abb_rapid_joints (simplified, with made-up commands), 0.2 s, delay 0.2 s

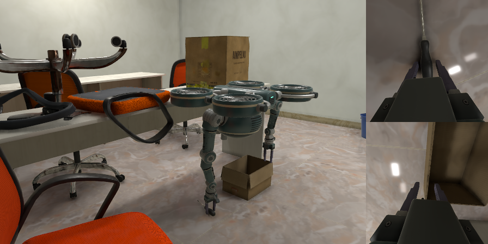R joints 31 94 -109 93 -87 13 83, 63 -471 239, 0 0 -100, 100 5 0, 40. L joints 13 2 -111 25 -2 -13 102, 127 89 21, 16 -16 -97, -22 -97 13, 46. Torso joints 72. Camera -1031 1351 1075, 72 -64 -25, -67 -74 -1
T_ROB_R: MoveAbsJ [31.3,94.4,-108.9,93.0,-87.4,12.6,82.9], v10, fine, tool0;
T_ROB_R: g_MoveTo 40.3;
T_ROB_L: MoveAbsJ [13.4,2.1,-111.3,25.0,-2.1,-12.8,102.3], v10, fine, tool0;
T_ROB_L: g_MoveTo 46.3;
Set_torso [71.6];

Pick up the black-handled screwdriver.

T_ROB_L: g_MoveTo 1.0;
